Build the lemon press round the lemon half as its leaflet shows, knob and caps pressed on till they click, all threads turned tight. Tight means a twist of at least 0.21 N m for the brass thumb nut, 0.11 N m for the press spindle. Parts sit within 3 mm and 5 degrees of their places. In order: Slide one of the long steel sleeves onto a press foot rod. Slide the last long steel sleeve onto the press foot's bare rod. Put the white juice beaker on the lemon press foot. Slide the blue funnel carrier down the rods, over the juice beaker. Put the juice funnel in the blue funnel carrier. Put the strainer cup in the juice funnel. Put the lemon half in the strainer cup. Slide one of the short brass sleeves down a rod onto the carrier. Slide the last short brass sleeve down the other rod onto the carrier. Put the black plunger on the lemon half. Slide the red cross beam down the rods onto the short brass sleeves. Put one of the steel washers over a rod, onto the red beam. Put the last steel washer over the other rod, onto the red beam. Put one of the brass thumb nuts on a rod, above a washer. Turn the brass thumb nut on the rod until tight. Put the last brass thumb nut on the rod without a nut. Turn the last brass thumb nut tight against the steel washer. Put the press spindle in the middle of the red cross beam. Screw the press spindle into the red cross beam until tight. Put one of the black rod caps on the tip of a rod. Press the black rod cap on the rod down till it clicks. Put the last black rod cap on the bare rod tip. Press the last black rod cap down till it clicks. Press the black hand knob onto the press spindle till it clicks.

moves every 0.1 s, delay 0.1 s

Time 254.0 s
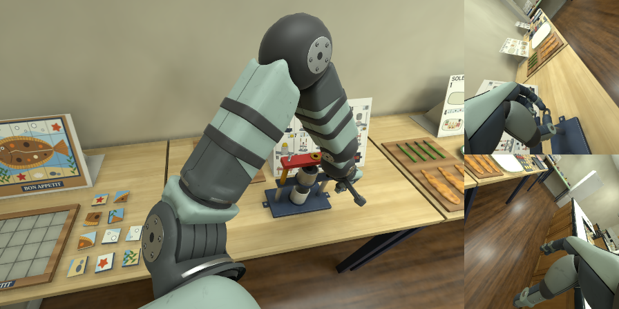C547 R611594222500600500600500500081t513492603i520586605m505588606r491534555e555510172 L584624339505600503412506452005t515475591i516452592m506463556r492465550e513522320 E565546

L499453521500512500500
L499456525500514500500
L500458528500515500500
L501464529500514500500
L500487526500510500500
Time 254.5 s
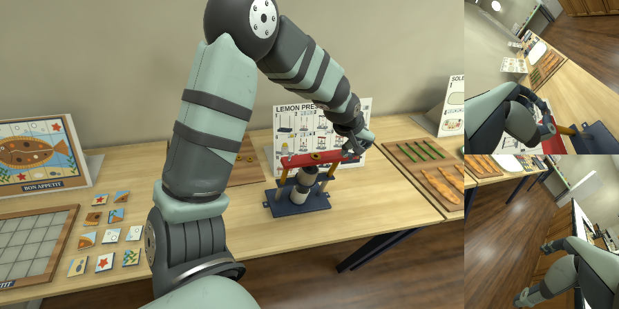C547 R611594222500600500600500500081t513492603i520586605m505588606r491534555e555510172 L585598353505600502403506478005t515475591i516452592m506463556r492465550e499519324 E565546

L500510520500505500500
L500518512500502500500
L499515503
L499508499
hold
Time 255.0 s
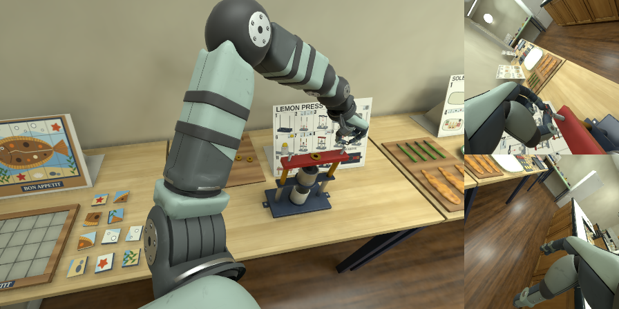C547 R611594222500600500600500500081t513492603i520586605m505588606r491534555e555510172 L584604359505600501402505483005t515475591i516452592m506463556r492465550e501524328 E565546

hold
L499499498
hold
hold
hold
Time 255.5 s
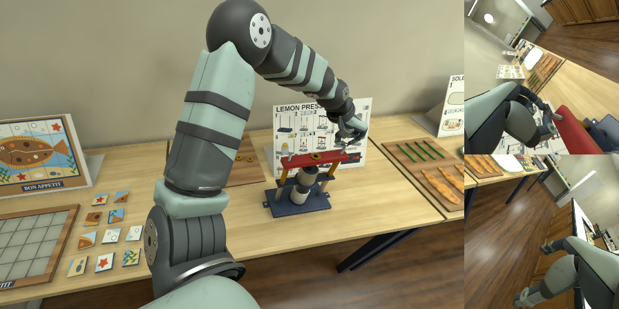C547 R611594222500600500600500500081t513492603i520586605m505588606r491534555e555510172 L585604359505600501402505483005t515475591i516452592m506463556r492465550e501524329 E565546

L500499498
hold
hold
hold
L499501499501500501500
L499502499501500503500i500503499m500500501r500500501
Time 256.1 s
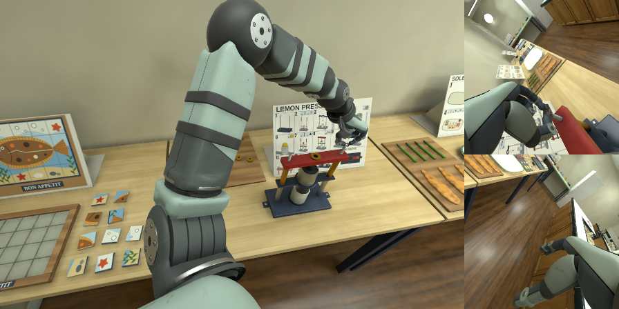C547 R611594222500600500600500500081t513492603i520586605m505588606r491534555e555510172 L585605359504600502402504483005t515475591i516452592m506463556r492465550e502524328 E565546

L499503498
L499503498
L499505499
L499506499
hold
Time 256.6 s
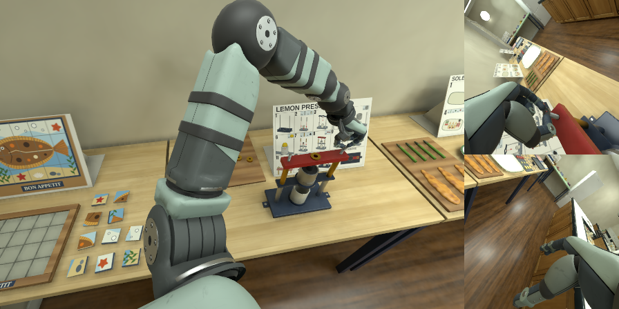C547 R611594222500600500600500500081t513492603i520586605m505588606r491534555e555510172 L585607359503600502402503483005t514475591i515452593m506463557r492465551e503525329 E565546

hold
hold
hold
L499503499
L499507499
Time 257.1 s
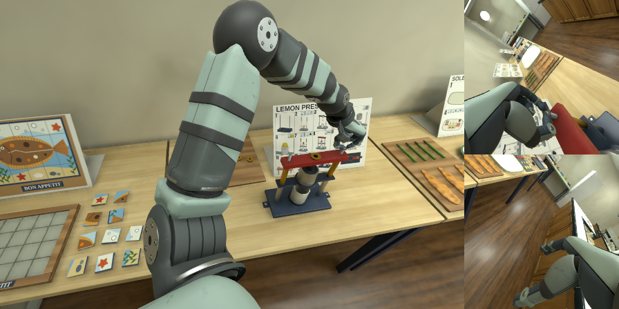C547 R611594222500600500600500500081t513492603i520586605m505588606r491534555e555510172 L585609359503600502402503483005t514475591i515452593m506463557r492465551e504525329 E565546

L499510499
L499510499
L499509499
L499506499
L499503499t501496498
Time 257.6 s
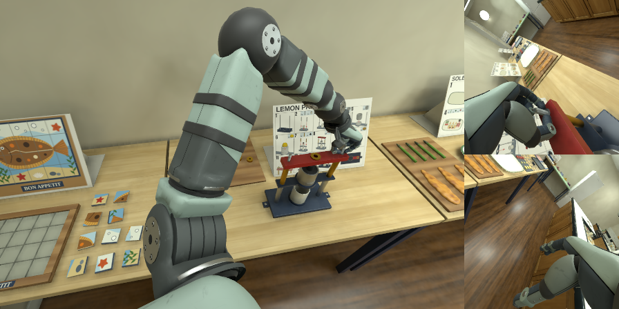C547 R611594222500600500600500500081t513492603i520586605m505588606r491534555e555510172 L585613359503600502402503483005t514475591i515452592m506463557r492465551e505527330 E565546

hold
Li501504498m500500499r500500499
Lt501495498
Lt500496498i500503498
Lt500499500i500501500
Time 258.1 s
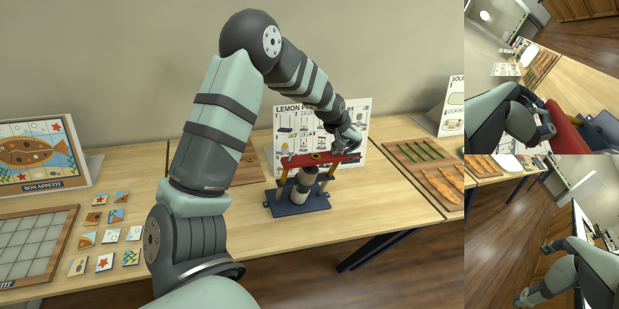C547 R611594222500600500600500500081t513492603i520586605m505588606r491534555e556510172 L585613359503600502402503483005t515475591i516452592m506463556r492465550e505527330 E565546

Lt500501500i499500500m500500501r500500501
Li500499500
Lt500502500
Li500498500
Lt500504500i500495501
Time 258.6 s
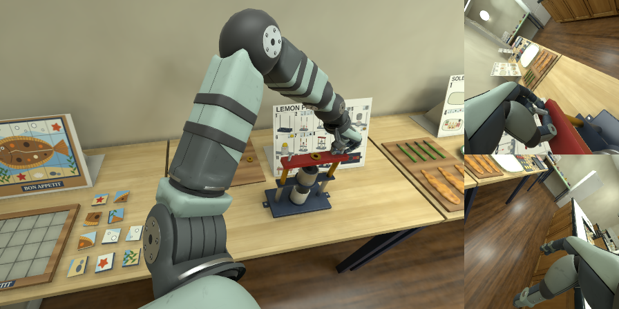C547 R611594222500600500600500500081t513492603i520586605m505588606r491534555e555510172 L585614359503600502402503483006t515476590i515452591m506463557r492465551e505527330 E565546

Lt499507501i499490501m500500502r500500501
Lt499507500i498489500m500501503r500501503
Li498490500m500501504r500501504
L499499499i499493500
L499493499t500497501i500501500m500500503r500500502
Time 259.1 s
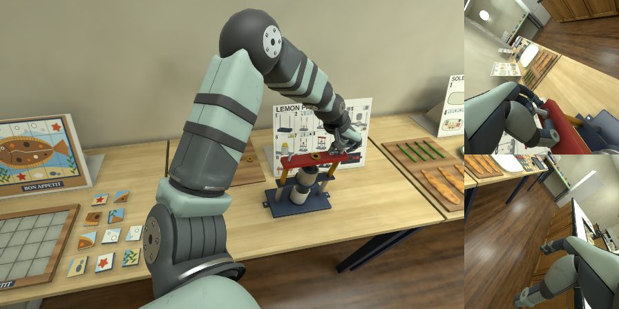C547 R611594222500600500600500500081t513492603i520586605m505588606r491534555e555510172 L585613359502600502402503483019t514483590i514439592m506464561r492466555e505527330 E565546

L499484499t500499500i500503499m500500501
L498472502500499500500t500496499i501506498m500500498r500500498
L495463507500497500500t500499500i500501500m499500500r500500501
L487464519500493500500t500499500i500501500r500500501
L478471529500489500500i499498501m500500502
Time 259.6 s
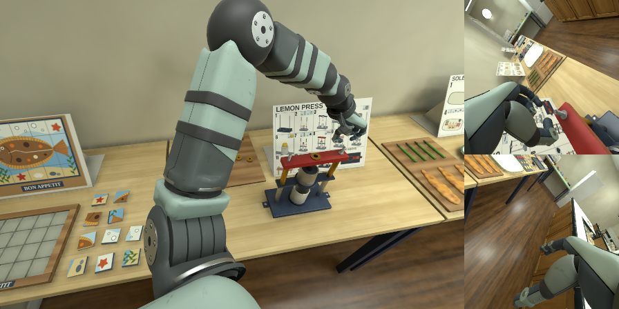C547 R611594222500600500600500500081t513492603i520586605m505588606r491534555e555510172 L582599364503600502403503477014t514480590i514443591m505464562r492466555e500522327 E565546

L466485528500485500500
L456498521500483500500e472493500
L451504515500482500500i500499500e469494499
L449506512500482500500
L449507511500482501500e479492491
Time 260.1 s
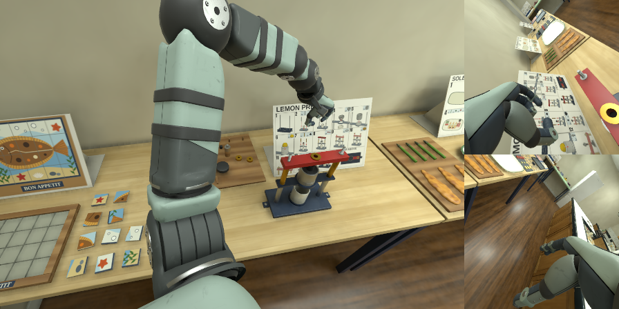C547 R611594222500600500600500500081t513492603i520586605m505588606r491534555e555510172 L559597376502600502415503448015t514480590i514441591m505464563r492466556e484518326 E565546

L450507511500482501500e497485480
L450506511500482500500e510483475
L450506511500482500500e510487479
L451507511500483500500e507493487
L450507512500483500500e508496491
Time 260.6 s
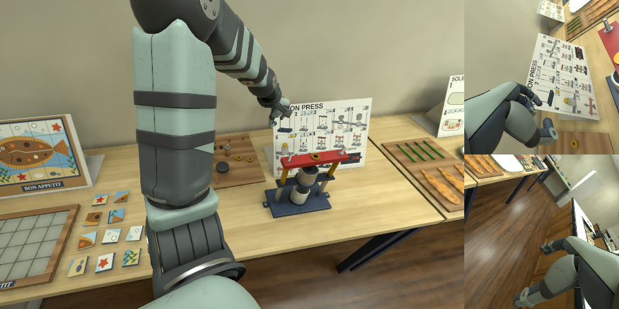C547 R611594222500600500600500500081t513492603i520586605m505588606r491534555e555510172 L531602383502600502438503422015t514480590i514441591m505464563r492466556e484511316 E565546

L449507512499482500500e513498493
L449507511499482501500e518500496
L450507512500482501500e520503501
L451507511500483500500e521506506
L450507511500483500500e521509510
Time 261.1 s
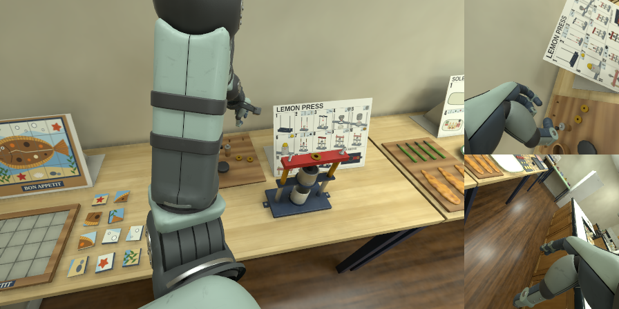C547 R611594222500600500600500500081t513492603i520586605m505588606r491534555e556510172 L503606390501600501468502405015t514480590i514441591m505464563r492466556e493512315 E565546

L449507512500482500500e520513515
L449507512500482500500e511513517
L451508511500482500500e498511517
L453512508500482500500
L455515505500482501500
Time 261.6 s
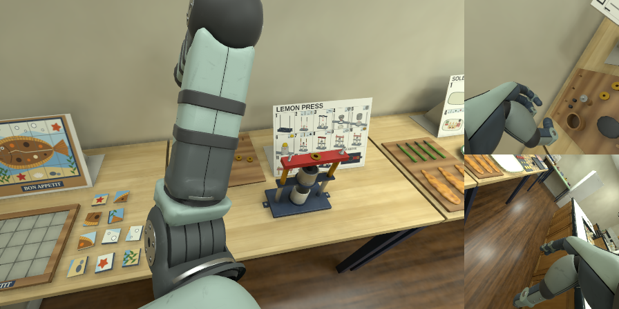C547 R611594222500600500600500500081t513492603i520586605m505588606r491534555e556510172 L474613397501600501506501400015t514480590i514441591m505464563r492466556e495518324 E565546

L459521501500482501500
L465527497500483500500
L469534492500482500500
L474540488500482501500
L480544484500484500500
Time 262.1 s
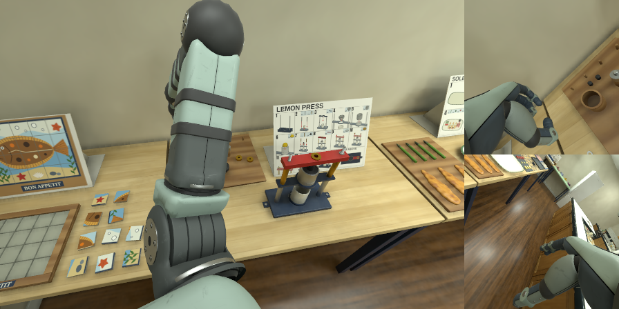C547 R612594222500600500600500500081t513492603i520586605m505588606r491534555e556510172 L458629395500600500536500407015t514480590i514441591m505464563r492466556e492528335 E565546

L485545482500485500500
L488546480500486500500
L489547480501486500500
L490545481500487500500
L492541485500490500500
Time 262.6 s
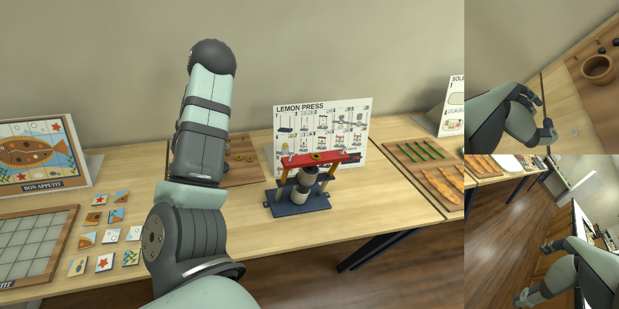C547 R612594222500600500600500500081t513492603i520586605m505588606r491534555e556510172 L451658384501600500561499421015t514480590i514441591m505464563r492466556e489544347 E565546

L495530491500494501500
L498519495
L500508498
hold
hold
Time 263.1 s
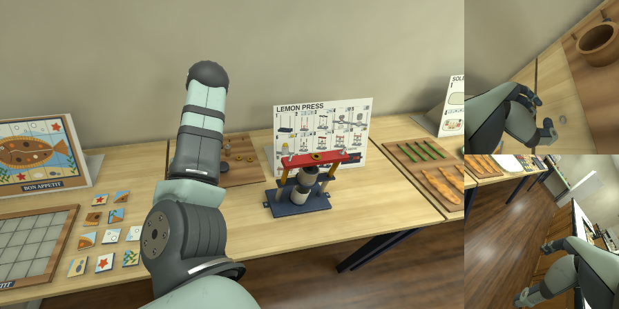C547 R612594222500600500600500500081t513492603i520586605m505588606r491534555e556510172 L450665383500600500564500423015t514480590i514441591m505464563r492466556e486552350 E565546

hold
L499506498502500500500
L499514497503500501500
L499520497503500502500
L500524497503500503500
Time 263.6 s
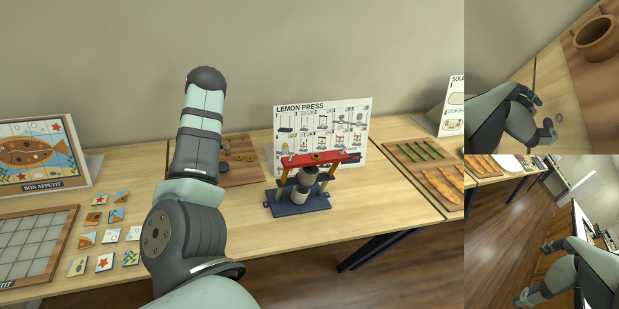C547 R612594222500600500600500500081t513492603i520586605m505588606r491534555e556510172 L450672382497600503564504423015t514480590i514441591m505464563r492466556e484558352 E565546

L500521497502500502500
L499514499
L499507499
hold
hold
